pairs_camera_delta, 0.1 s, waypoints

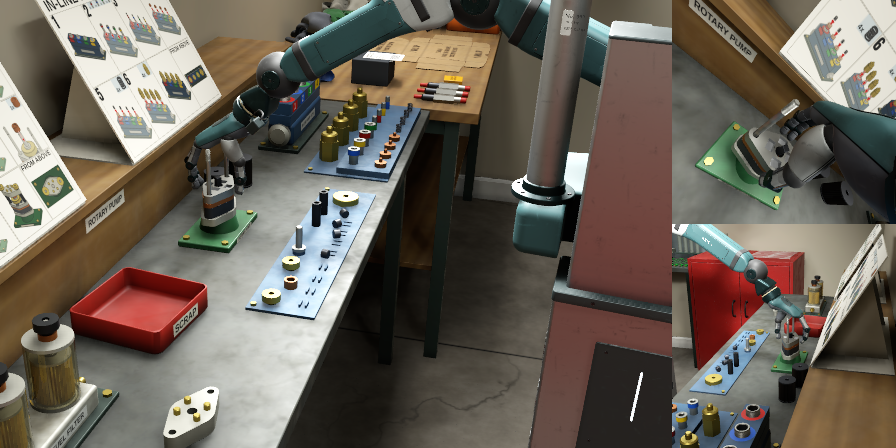R -212 -71 1501, -2 90 43, -95 -15 27, 66, tips 15 6 124, 22 87 125, 4 87 125. Base. Camera 1472, 3 -91 -42

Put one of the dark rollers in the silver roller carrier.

position x=+1 y=-22 z=-10 rotation rx=+0.0 ry=+0.0 rz=+0.0 grip=-1 thumb thumb_x=+0 thumb_y=+0 thumb_z=+0 index index_x=+0 index_y=+0 index_z=+0 middle middle_x=+0 middle_y=+0 middle_z=+0 | base forward=+1 left=+0 turn_left=+0.0
